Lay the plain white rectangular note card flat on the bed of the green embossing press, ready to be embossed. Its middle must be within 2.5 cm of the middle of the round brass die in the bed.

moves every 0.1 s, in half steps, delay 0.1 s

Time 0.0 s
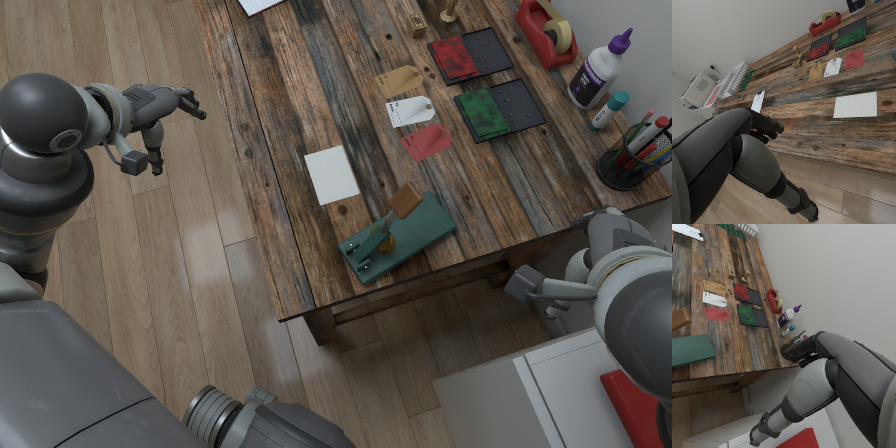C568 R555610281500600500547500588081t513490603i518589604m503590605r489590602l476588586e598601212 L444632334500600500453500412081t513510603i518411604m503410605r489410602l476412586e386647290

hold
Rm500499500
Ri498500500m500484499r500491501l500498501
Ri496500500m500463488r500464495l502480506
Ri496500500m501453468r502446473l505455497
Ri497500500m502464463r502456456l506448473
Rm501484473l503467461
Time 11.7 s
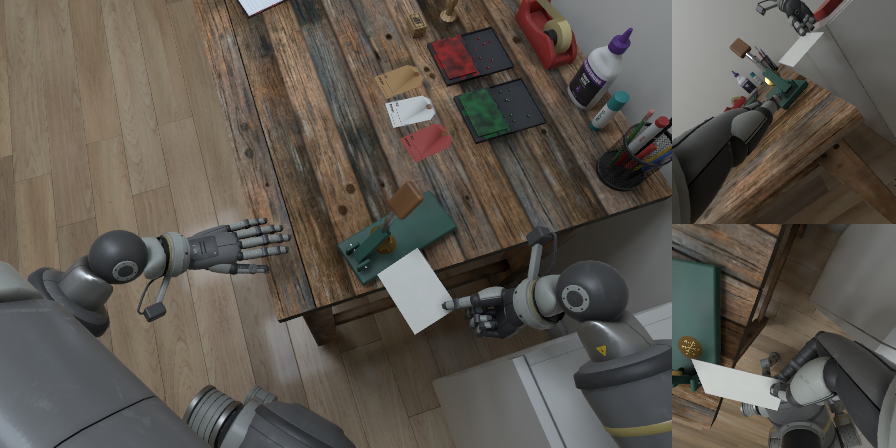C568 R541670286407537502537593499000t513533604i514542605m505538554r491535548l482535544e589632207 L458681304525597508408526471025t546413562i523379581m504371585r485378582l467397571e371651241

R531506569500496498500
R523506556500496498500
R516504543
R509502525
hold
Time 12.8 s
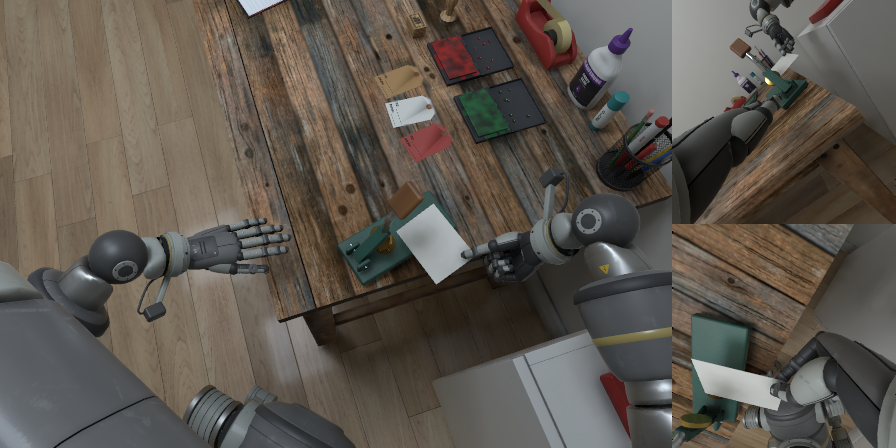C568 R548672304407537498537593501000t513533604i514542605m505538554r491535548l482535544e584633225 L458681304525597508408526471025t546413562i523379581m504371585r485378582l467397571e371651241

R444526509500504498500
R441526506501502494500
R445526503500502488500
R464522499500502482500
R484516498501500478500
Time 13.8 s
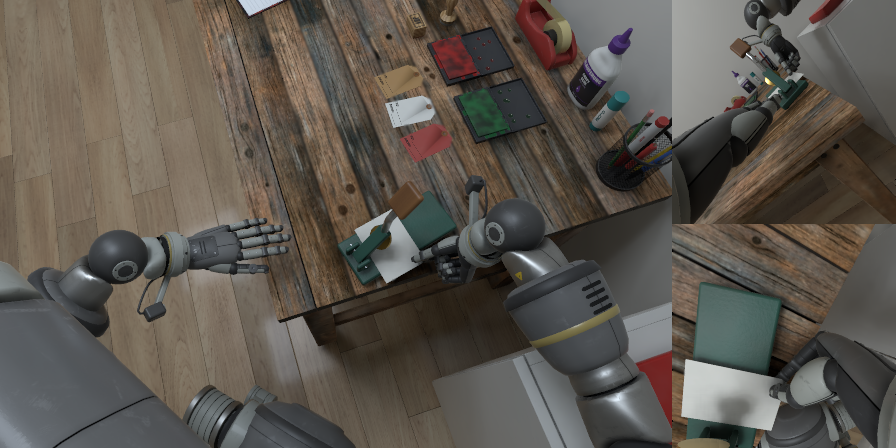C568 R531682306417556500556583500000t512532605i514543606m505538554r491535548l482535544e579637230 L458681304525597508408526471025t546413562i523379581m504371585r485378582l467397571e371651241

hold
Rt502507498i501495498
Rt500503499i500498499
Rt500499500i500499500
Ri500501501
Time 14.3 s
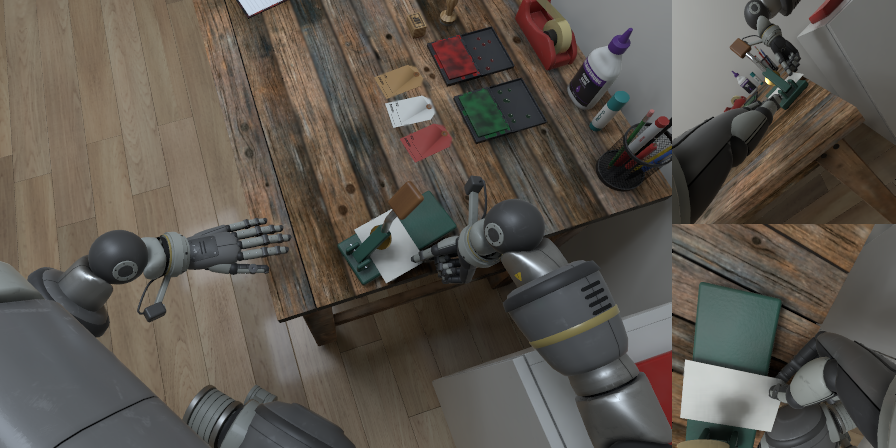C568 R531683306417556500556583500000t512530605i514543605m505538554r491535548l482535544e579637230 L458681304525597508408526471025t546413562i523379581m504371585r485378582l467397571e371651241

hold
Rt500500499i500502500
Rt500497500i499504500
Rt500493500i499509500m500499503r500500502l500500501
Rt500495500i499507500m500499504r500498503l500499503
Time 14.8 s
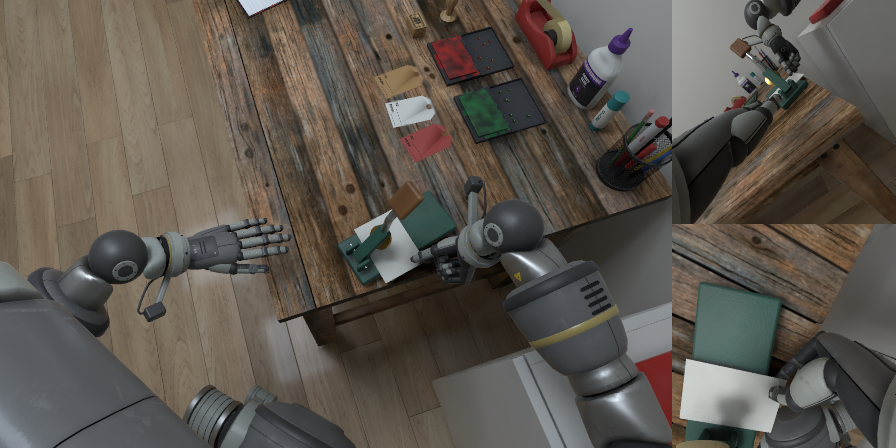C568 R531683306417556500556583500000t512529604i514545606m505538554r491535548l482535544e579637230 L458681304525597508408526471025t546413562i523379581m504371585r485378582l467397571e371651241

Rt500499500m500500504r501497503
Rt501502500i500501500m500500503r501498503
R502500498m500501503r500500502l500500501
R506500497t500502500m500500502r500500502l500500501
R513498492m500500502r500501503l501499503
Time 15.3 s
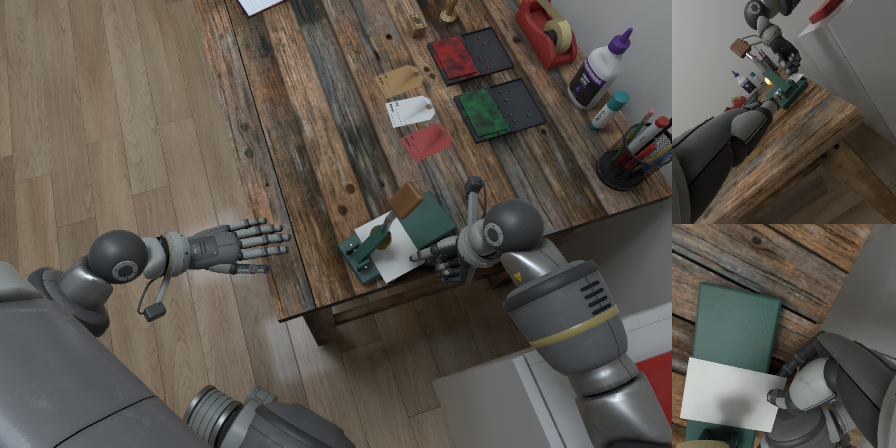C568 R531683306417556500556583500006t513526605i513552606m505537559r492533553l482534547e579637229 L458681304525597508408526471025t546413562i523379581m504371585r485378582l467397571e371651241

R522496487t500499500i500501500
R528490484t500497500i500502500m500500502
R533482482t500499500i500501500l500500501
R535468480t500496500i499503500
R535456480t500499500i499501500
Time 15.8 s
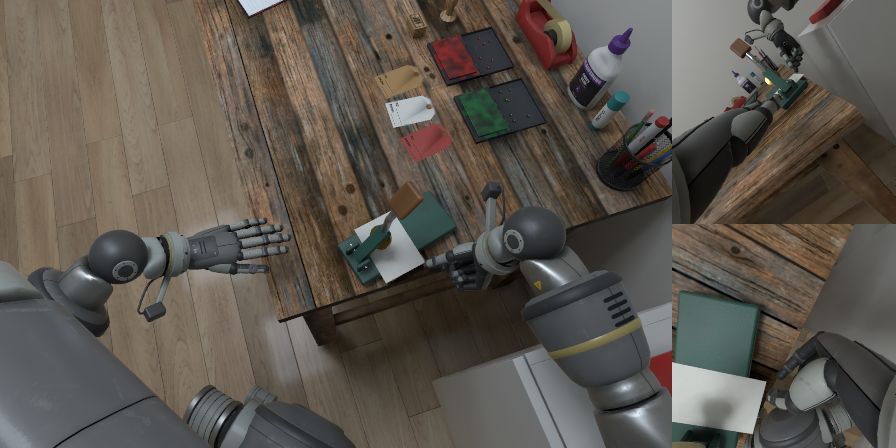C568 R539680302417556500556583500007t513525605i513553606m505537562r492534556l482533550e584634224 L458681304525597508408526471025t546413562i523379581m504371585r485378582l467397571e371651241

R533452480t500496500i499504500
R530454484t500495500i500505500
R522464489
R513476492
R507488495
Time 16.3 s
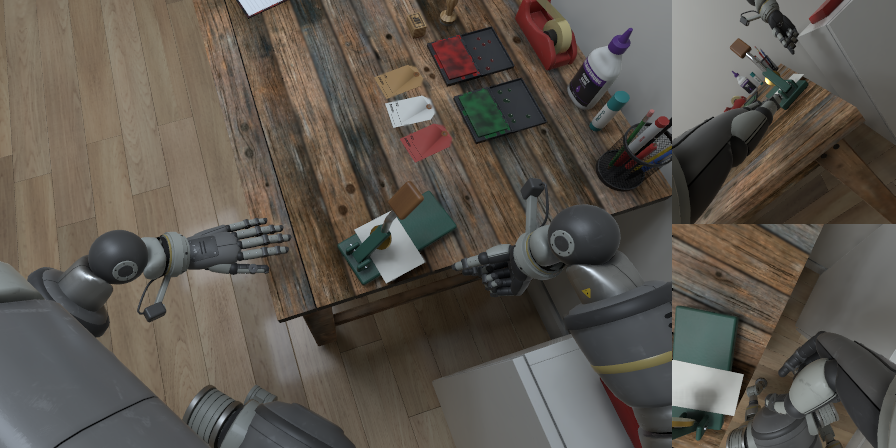C568 R546669298417556501556583500015t512520605i513559606m505537562r492534556l482533550e588629220 L458681304525597508408526471025t546413562i523379581m504371585r485378582l467397571e371651241

hold
hold
hold
hold
hold
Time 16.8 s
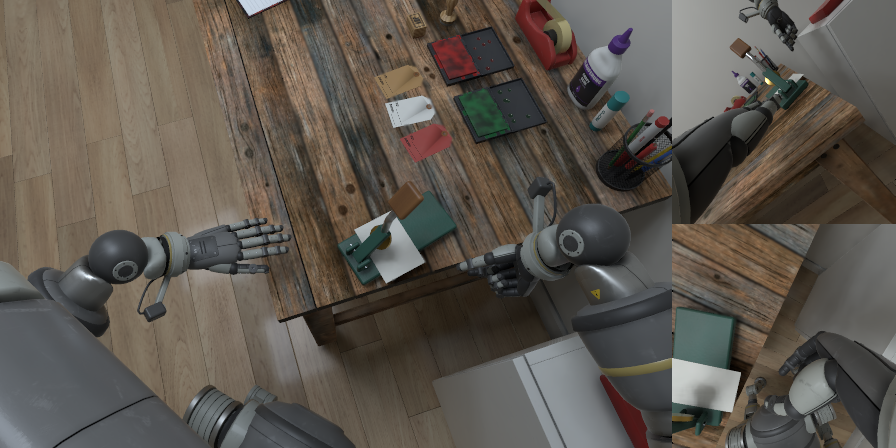C568 R547667297417556500556583500017t512519605i513560606m505537562r492534556l482533550e588628219 L458681304525597508408526471025t546413562i523379581m504371585r485378582l467397571e371651241

hold
hold
hold
hold
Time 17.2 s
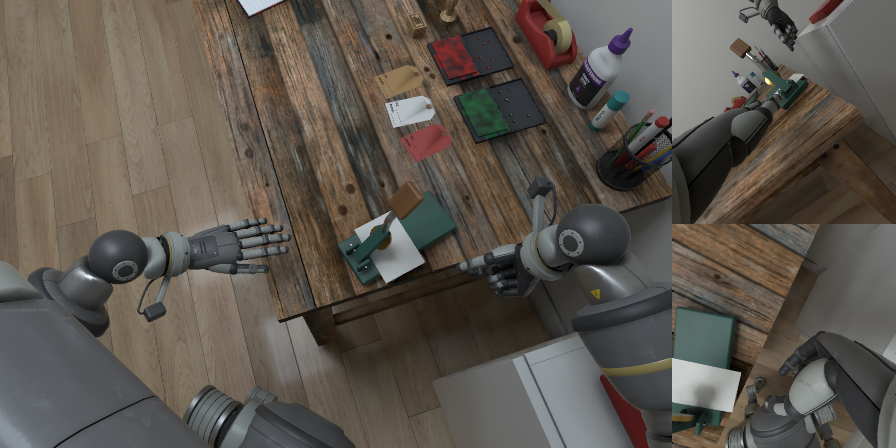C568 R547667297417556500556583500017t512519605i513560606m505537562r492534556l482533550e588628219 L458681304525597508408526471025t546413562i523379581m504371585r485378582l467397571e371651241

hold
hold
hold
hold
hold
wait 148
done
